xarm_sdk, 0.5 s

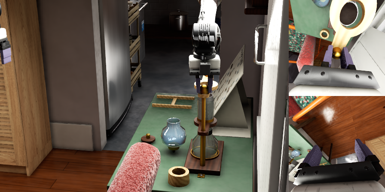R 537 12 379, 0 0 -100, 0 -100 0, 94. L 353 712 304, 0 1 -100, -39 92 0, 25. Base. Camera 1733 1199 845, -83 -42 -36, -44 90 -3
right.set_servo_cartesian([536.9, 12.4, 379.0, 180.0, 0.0, 0.0])
right.set_gripper_position(850)
left.set_servo_cartesian([352.7, 711.8, 304.1, 179.8, 0.2, -157.1])
left.set_gripper_position(226)
base.move(0.0, 0.0, 0.0)

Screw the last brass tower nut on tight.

right.set_servo_cartesian([537.3, 12.3, 379.3, 180.0, 0.0, 0.0])
left.set_servo_cartesian([353.0, 711.5, 304.2, 179.8, 0.3, -155.6])
left.set_gripper_position(361)
